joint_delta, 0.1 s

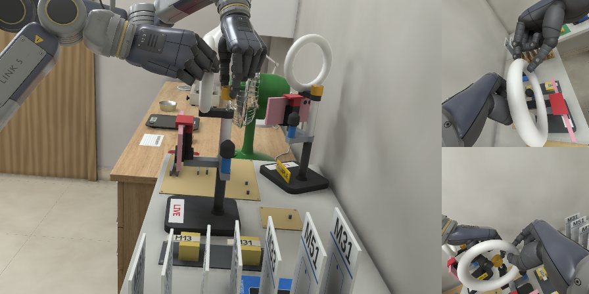R joints 11 49 -43 107 8 -70 87, 582 28 331, 46 73 -50, 89 -41 22, 8, tips 16 30 124, 15 61 125, 7 45 63, -10 43 56, -22 42 51. L joints 26 88 -59 59 90 -82 -23, 613 101 283, -6 -4 -100, -56 83 0, 12, tips 15 -28 124, 15 -66 125, 6 -45 62, -10 -43 56, -22 -42 50. Torso joints 585. Camera 734 -658 453, -15 92 -35, 98 20 9

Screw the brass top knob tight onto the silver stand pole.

R500500500500500500500492t502512497i502488496m500500500r500500500l501500500 L500494498502497504499488t501485496i502515496m500501501r500501500l501500500
